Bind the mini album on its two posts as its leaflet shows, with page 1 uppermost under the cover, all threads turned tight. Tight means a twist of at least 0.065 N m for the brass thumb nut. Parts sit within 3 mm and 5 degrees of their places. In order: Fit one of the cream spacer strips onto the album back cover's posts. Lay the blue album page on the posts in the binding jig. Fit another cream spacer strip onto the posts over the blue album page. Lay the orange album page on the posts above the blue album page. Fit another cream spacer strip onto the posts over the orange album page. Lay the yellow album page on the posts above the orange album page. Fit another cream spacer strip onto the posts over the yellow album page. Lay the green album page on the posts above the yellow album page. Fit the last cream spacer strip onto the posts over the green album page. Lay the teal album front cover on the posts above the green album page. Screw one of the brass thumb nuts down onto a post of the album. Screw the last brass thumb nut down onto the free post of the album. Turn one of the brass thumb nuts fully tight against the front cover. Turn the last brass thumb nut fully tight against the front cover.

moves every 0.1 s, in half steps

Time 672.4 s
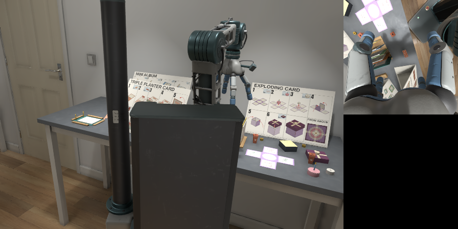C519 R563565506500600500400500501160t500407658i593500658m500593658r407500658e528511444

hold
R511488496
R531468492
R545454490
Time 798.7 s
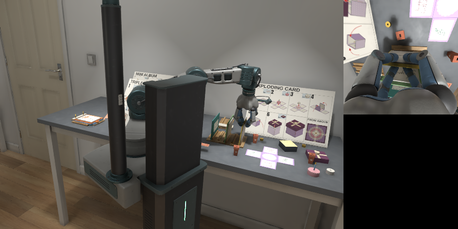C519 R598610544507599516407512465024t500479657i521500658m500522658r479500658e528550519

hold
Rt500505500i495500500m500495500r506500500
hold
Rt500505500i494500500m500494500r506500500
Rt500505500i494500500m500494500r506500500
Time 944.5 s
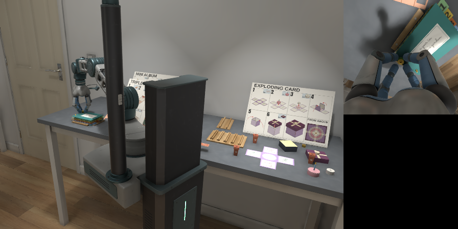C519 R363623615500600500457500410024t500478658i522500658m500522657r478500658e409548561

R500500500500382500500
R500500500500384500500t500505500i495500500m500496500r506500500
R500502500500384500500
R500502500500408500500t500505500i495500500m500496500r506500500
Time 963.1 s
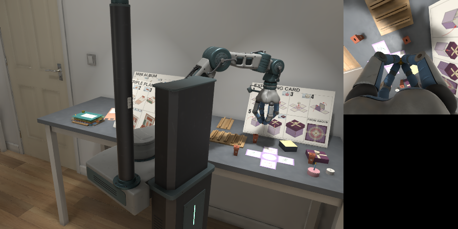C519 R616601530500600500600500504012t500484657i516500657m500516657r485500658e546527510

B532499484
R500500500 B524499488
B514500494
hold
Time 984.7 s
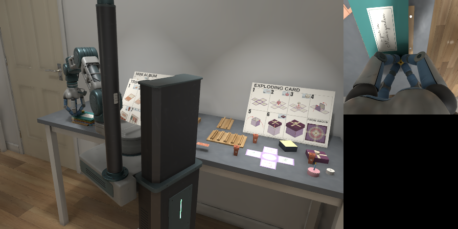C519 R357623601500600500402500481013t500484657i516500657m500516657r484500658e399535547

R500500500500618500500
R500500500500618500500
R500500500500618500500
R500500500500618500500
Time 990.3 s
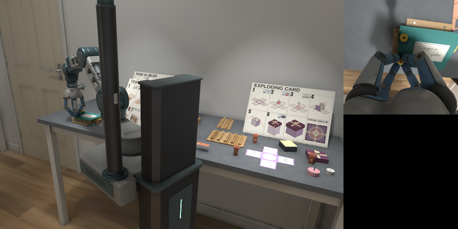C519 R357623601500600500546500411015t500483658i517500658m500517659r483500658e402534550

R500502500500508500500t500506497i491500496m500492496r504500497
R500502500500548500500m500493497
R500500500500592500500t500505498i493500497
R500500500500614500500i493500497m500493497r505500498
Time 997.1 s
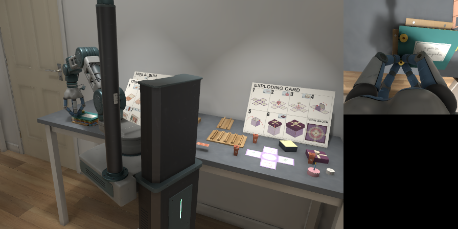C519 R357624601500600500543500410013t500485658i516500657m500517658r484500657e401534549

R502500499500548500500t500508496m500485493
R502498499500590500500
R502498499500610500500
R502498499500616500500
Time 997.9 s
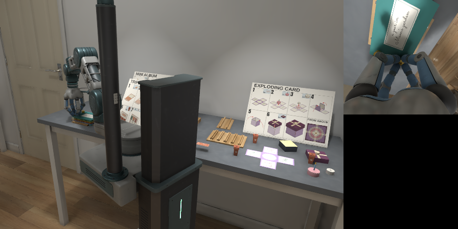C519 R357624601499600500419500441012t500485657i515500657m500517658r484500657e399535546

R503498496499616498500
R503500496500616500500
R501500497500616500500
R500500496500614500500
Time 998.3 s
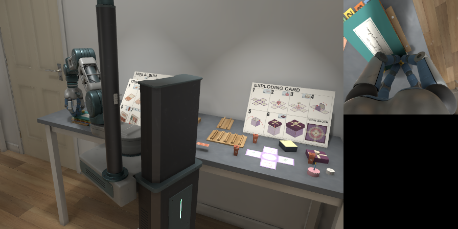C519 R357624601500600500402500522012t500486657i515500657m500517658r484500657e397536544

R500500496498614501500
R500500496498616501500
R500500496499616498500
R498500496499616498500i488501494r512501494
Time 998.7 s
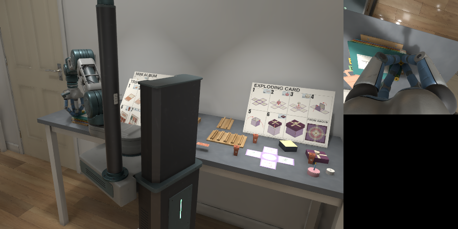C519 R357624600500600500452500588012t500486657i515500657m500517658r484500657e396537543

R498500496500616500500
R499500498500614500500i488501494r513501493
R499500498500614500500i488501494r513501493e492512493
R499500498500616500500i488501494r512501494
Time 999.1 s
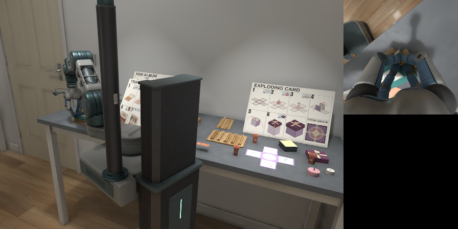C519 R357624600500600500523500597012t500486657i516500657m500517658r484500657e395539542

R499498498500616500500i488501494r512501494
R497500499500616500500i488502494r512502494
R498500501500616500500i488502494m500485492r512502494
R500500500500616500500i488502494r512502494
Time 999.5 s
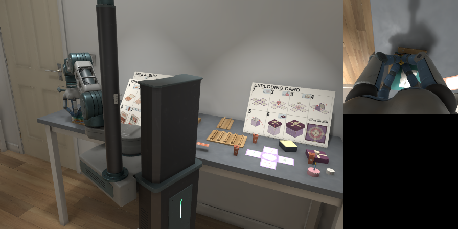C519 R357624600501600500593500537012t500486657i516500657m500517658r485500657e394541541

R500500500501616502500i488502494r512502494
R500498500501608502500i488502494r512502494
R500500500500570500500i487502494r512502494
R500500500i487502494m500484492r511502495
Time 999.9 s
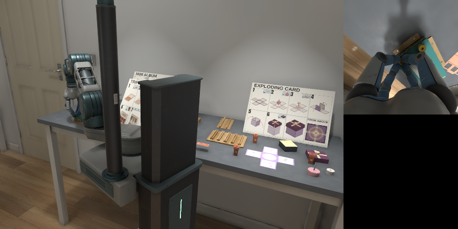C519 R357624601500600500595500468011t500486657i516500657m500516658r486500657e394541541

R500502500500504500500i487502494r510502495
Rt500506497i487502494r510502495
Ri487502494m500486493r510502495
R500502500500518500500i487502493r510502495
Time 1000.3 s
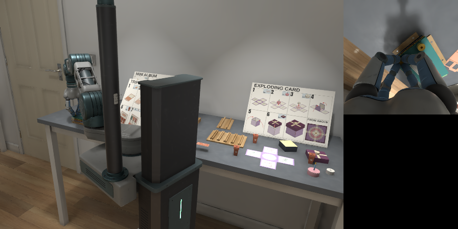C519 R357624601500600500594500466011t500486657i516500658m500516657r486500657e394541541

R498502501500550500500i487502493r510502495
R498502501500554500500i487502494r510502495e496512495
R498504501500530500500t500505498i489502495m500487494r509502496
R497506499t500502500i496502498m500491496r506502498
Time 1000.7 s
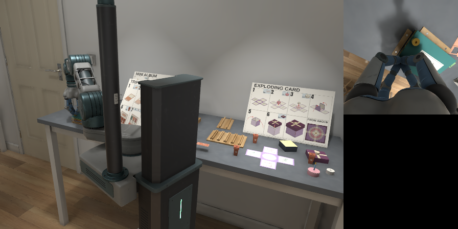C519 R357623601500600500580501440004t500489656i511500655m500511655r489500656e393543540

Rt500502499i496500498m500495498r505500498
Rt500504498i495500497m500493497r506500497
Ri494500497r507500497
Rt500500499i498500498m500497498r503500498
R498508501t500494501i505500501m500505501r495500501
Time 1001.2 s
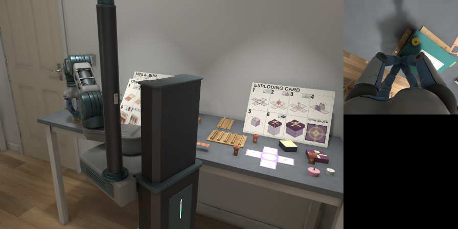C519 R357623601500600500580500440004t500488656i511500655m500511656r489500656e393543540

Rt500490502i510500502m500510502r490500502
Rt500491502i511500503m500511503r490500502
Ri510500502m500512503r492500501
R500504500500500500500i504500501m500510503r496500500
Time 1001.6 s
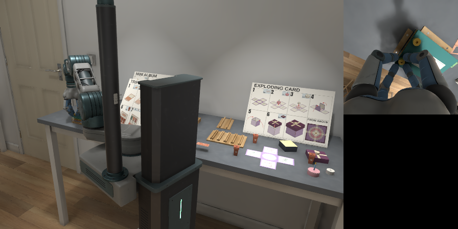C519 R356624601500600500580500440025t500478658i522500658m500522658r478500657e393543540

Ri501500500m500503501r499500500
R503498501500492500500i499500500m500499500
R500498500500452500500
R500498500500408500500
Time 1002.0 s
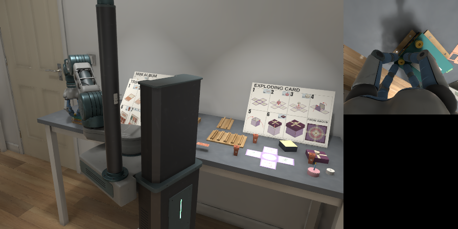C519 R356624601500600500592500460026t500478658i522500658m500523658r478500657e393542540

R500500500500386500500
R500500500500382500500
R503500501500380500500
R501498502500380500500
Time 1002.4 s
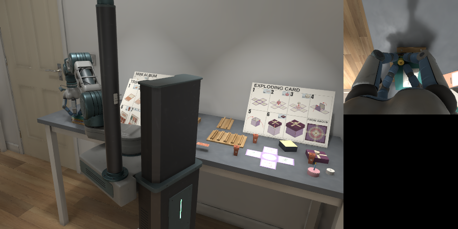C519 R357623601500600500590500544025t500478658i522500658m500523658r478500657e394540541

R500500500498380501500
R500502500498382501500t500506500i495500500m500494500r505500500e504500503
R502502499500382500500
R500500500500388500500t500506500i495500500m500494500r505500500
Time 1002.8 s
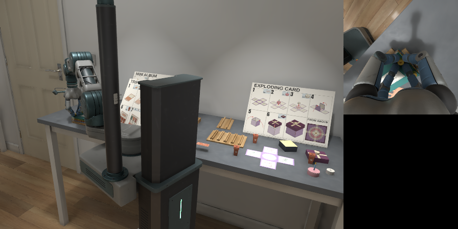C519 R357624600500600500525500597016t500483658i518500658m500518658r482500657e395539542

R500500500500430500500t500506500i494500500m500494500r505500500
R501500502500474500500t500501500i495500500m500499499r501500500
Rt500503498i497500499m500496498r503500499
Rt500506496i493500496m500490495r508500496
Rt500509495i489500493m500486493r513500493
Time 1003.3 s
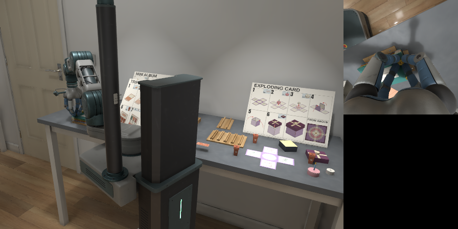C519 R357624601500600500503500600014t500484658i516500658m500517658r483500658e395539543

R500502500500518500500i488500494m500485493r514500493
R500502500500550500500i489500494m500486493
R500500500500554500500
R500500500500530500500r512500494
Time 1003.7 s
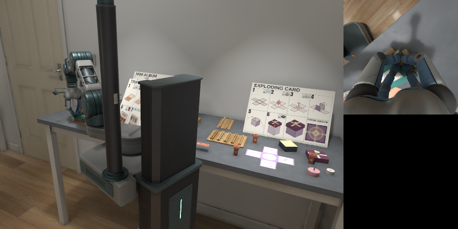C519 R357624601500600500529500596011t500486657i514500657m500516658r484500657e395539543

R500502500
hold
R500502500500500500500
R500502500500504500500
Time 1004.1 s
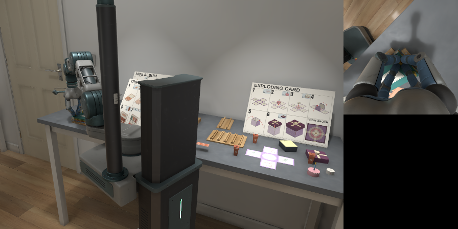C519 R357624601500600500533500595011t500486657i514500657m500516658r484500657e395539542

R500502500500524500500
R500502500500540500500
R500502500500532500500t500505498i493500497m499490495r509500496
Rt500503499i497500499m499493497r505500497
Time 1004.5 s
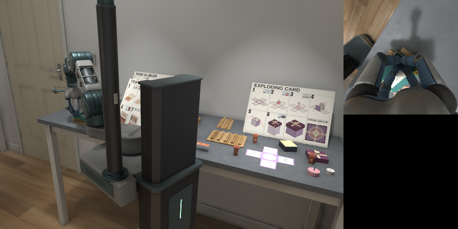C519 R357623601500600500550500587006t500488656i511500655m500513656r487500656e395539542

R500508500t500502499i498500499
Rt500504498i496500498m500494497r504500498
Ri495500497m500493496r506500497
Rt500503499i496500498m500494497r504500498
Rt500497500i502500500m500501499r498500500
R500506500t500492501i509500502m500508501r492500502
Rt500490502i511500503m500510502r490500503
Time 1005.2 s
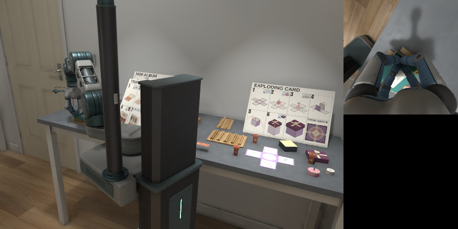C519 R357623601500600500552500586009t500485656i513500655m500514655r486500655e395539542

Rt500491502i511500503m500510503r490500503
Rt500496501i506500502
R500498500500484500500t500499500i502500500m500502500r498500500
R500500500500456500500
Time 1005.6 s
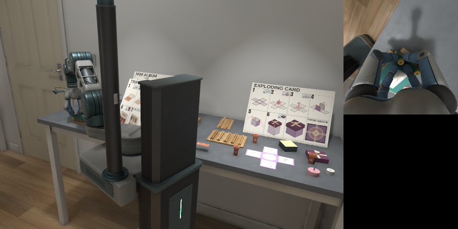C519 R357624601500600500548500588026t500477658i523500658m500523658r477500658e395539542

R500500500500436500500t500505500i494500500m500494500r505500500
R503502501500430500500i495500500m500495500
R503502501500444500500t500505500i495500500m500495500r505500500
R502502499500472500500t500505500i495500500m500495500r505500500
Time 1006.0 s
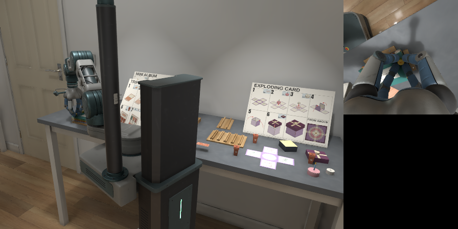C519 R357624601500600500505500600017t500482658i518500658m500518658r482500658e395538543

Rt500501500i499500500m500495500r505500500
R500500500t500502499i498500499m500499499r501500499
Rt500506497i491500496m500492496r507500496
Rt500510495i485500492m500486492r513500493
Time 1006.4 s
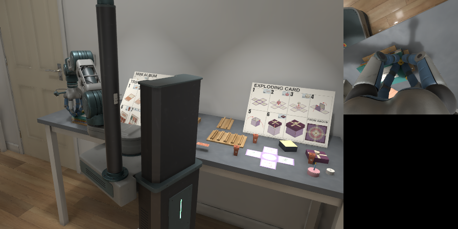C519 R357624601500600500502500600014t500484658i517500658m500516658r484500657e395538543

R500500500500504500500
R500500500500524500500
R500500500500540500500
R502500499500532500500i487500494
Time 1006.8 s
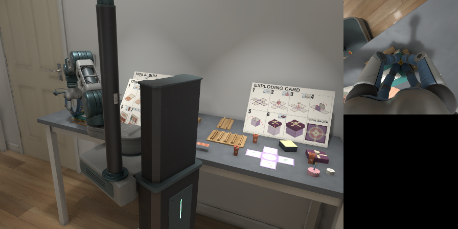C519 R357624601500600500520500598012t500484657i516500657m500516657r484500657e395538543

hold
hold
hold
R500500500500512500500
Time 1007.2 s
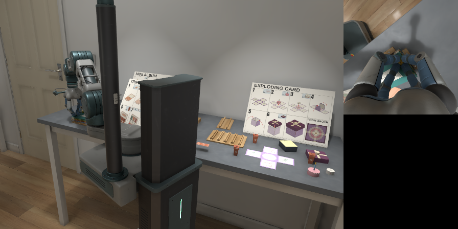C519 R357624601500600500523500597012t500485657i516500658m500516657r485500657e395538543

R500500500500522500500
R500500500500516500500
hold
Ri486500492m500487493r512500493
Rt500509495i485500491m500485492r514500492
Rt500510495i483500490m500483491r515500491
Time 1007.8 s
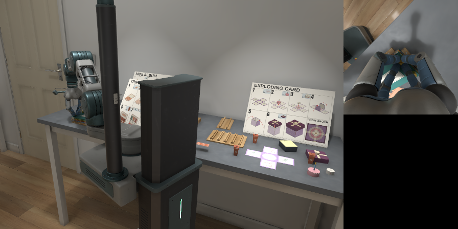C519 R357624601500600500532500595011t500485657i515500657m500515657r485500657e395538543

R500500500500508500500i482500490r516500491
R500500500500518500500t500510495
R500502500500520500500t500507497i488500494m500488494r510500495
Rt500502499i497500499m500497498r503500499
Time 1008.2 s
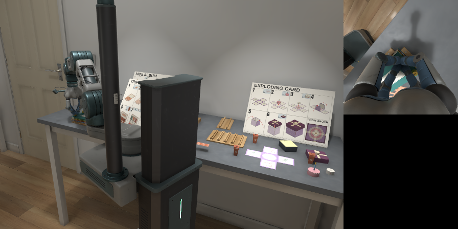C519 R357623601500600501541500591003t500489655i509500654m500511655r490500654e395538542

Rt500502499i497500499m500496498r503500499
Rt500500502i502500503m500500502r498500503
Ri501500503
Rt500490502i513500503m500510502r487500503
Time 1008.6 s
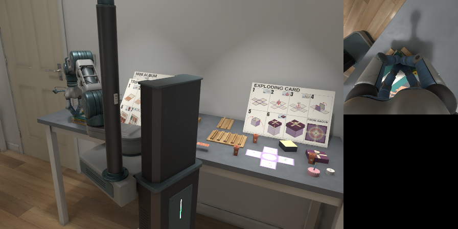C519 R357622601500600501542500591007t500487657i510500656m500513657r489500656e395538542

R500510500i516500502r485500502
Ri518500503r487500501
Ri519500505r496500500
R500500500500494500500i504500502r501500500
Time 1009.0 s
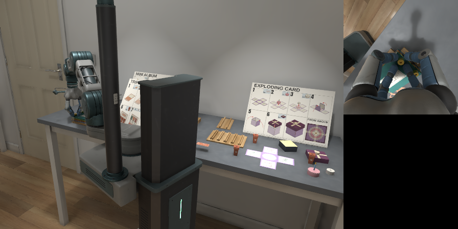C519 R357624601500600500542500591025t500478658i527500658m500522658r476500658e395539543

R500498500500470500500i497500500
R500498500500446500500t500506500i493500499m500494500r505500500
R500500500500432500500i493500499r505500500e498502501
R501502502500434500500t500506500i494500500m500494500r505500500
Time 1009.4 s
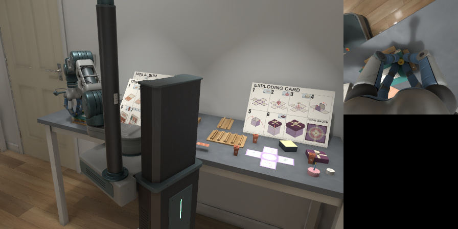C519 R357624601500600500504500600016t500483658i521500657m500518658r481500658e395538543

R500502500500458500500t500506500i495500500m500494500r505500500
R500500500500484500500t500501499i495500500m500499499r505500500
Ri495500500r506500500
Rt500507497i494500497m500491496r506500497
Rt500515493i483500490m500478489r518500489
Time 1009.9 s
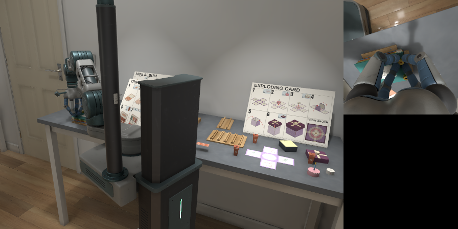C519 R357624601500600500491500600014t500484658i517500658m500517658r484500659e395538543

R500502500500512500500t500522488i472500481m500469481r528500480
R500502500500530500500t500524486i469500479m500466477r531500478
R500502500500532500500m500466477r530500479
Rt500518489i477500484m500470480r522500485
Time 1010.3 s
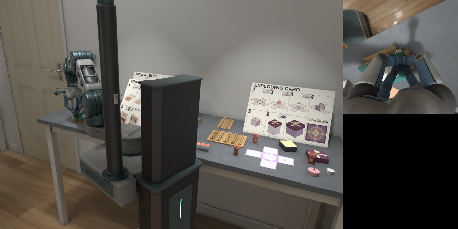C519 R357623601500600501506499600000t500491655i510500654m500510655r491500654e395538543

R500510500499506498500t500517489i476500483m500473481r523500484
Rt500500502i506500503m500500502r493500504
hold
R500510500t500490502i510500503m500511502r489500503
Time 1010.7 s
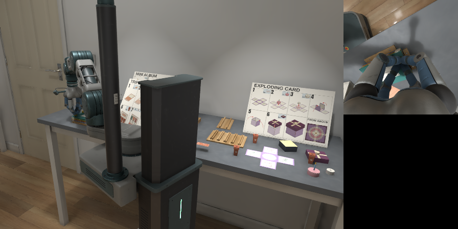C519 R357622601500600501509499600001t500490657i514500656m500510657r487500656e395538543

Rt500484501i510500502m500515501r489500502
Rt500481501m500518501r492500500
Rt500482502i505500500m500510500r495500500
Rt500496501m500502500
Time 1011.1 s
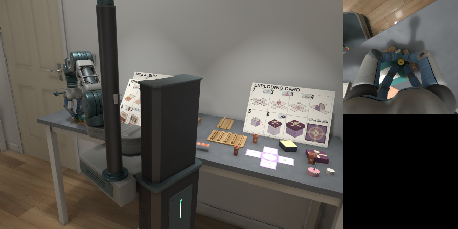C519 R357624601500600500509500600031t500474657i522500658m500525657r477500658e395539543

Rt500503500m500498500
hold
Rt500503500
R500498500
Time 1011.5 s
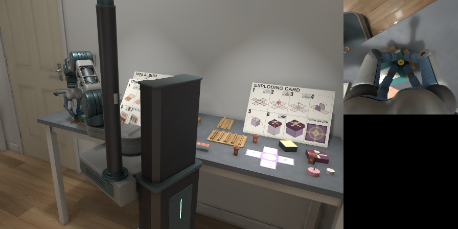C519 R357624601500600500509500600030t500475657i524500657m500524657r476500657e395539543

R500490500
R502480504
R513476527
R524478555
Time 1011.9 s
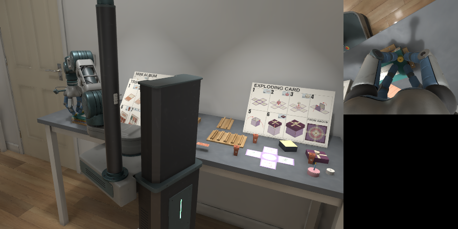C519 R357621601500600500508500600029t500476658i524500657m500524657r476500657e396538544

R531492572
R529506566
R517518541
R505522515
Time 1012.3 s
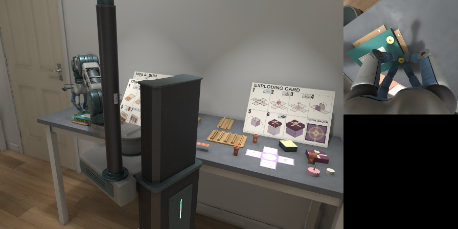C519 R363620615501600500509500600029t500476658i524500657m500524657r476500657e399545554

R498518501
R499512498
R502508499
hold
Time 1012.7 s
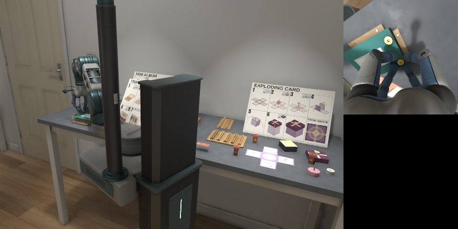C519 R363624615500600500509500600029t500476658i524500657m500524657r476500657e399546554

R500500500
Rt500505500i495500500m500495500r505500500
hold
Rt500505500i495500500m500495500r505500500
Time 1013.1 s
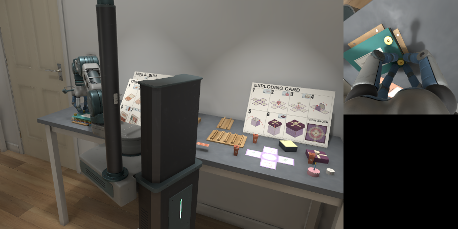C519 R363624615500600500509500600022t500479658i521500657m500521657r479500657e399546554

Rt500505500i495500500m500495500r505500500
Rt500505500i495500500m500495500r505500500
Rt500505500i495500500m500495500r505500500
Rt500501500i499500500m500499500r501500500
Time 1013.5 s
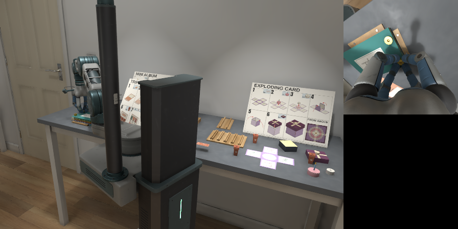C519 R363624615500600500509500600014t500484658i517500658m500517658r483500658e399546554

Rt500508495i488500493m500488493r512500493
Rt500516490i476500485m500476485r524500485
Rt500522486i469500478m500469478r531500478
Rt500520488i470500480m500470480
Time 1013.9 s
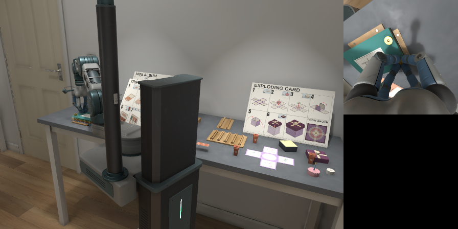C519 R363624615500600500509500600010t500486656i514500656m500515657r486500657e399546554

Rr530500480
Rt500517490i474500482m500474482r526500482
hold
Rt500498504i502500504m500502504r493500504
hold
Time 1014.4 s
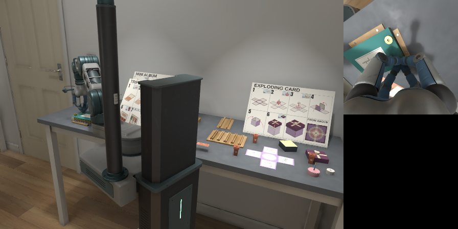C519 R363623616500600501509499600001t500490655i510500655m500510655r490500654e399545554

R500510500498510501500t500500503i501500503m500501503
R499512498498530501500t500503501i496500500m500496500
R499514498499532498500t500504501i495500500m500500499
R500514500499518498500i494500499m500500499
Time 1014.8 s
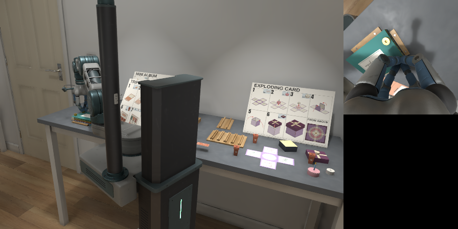C519 R364622615500600500524500597002t500491658i512500658m500512658r484500658e399545554

Rt500506496i489500494m500489494r510500495
R500516500t500514491i477500485m500476487r523500488
Rt500521485i467500476m500467478r532500479
Rt500521486i467500476m500469478
